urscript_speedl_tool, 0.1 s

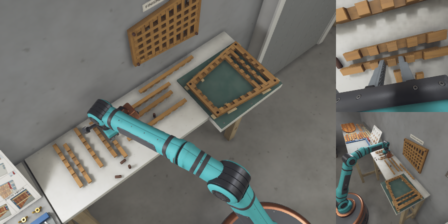R -275 1394 607, 0 100 1, -61 0 79, 31. Camera 1419, -1 89 46, 100 1 0

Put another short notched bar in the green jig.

speedl(in_tool([-0.001, 0.004, 0.005, 0.00, 0.00, 0.00]), a=5)
rq_move(255)
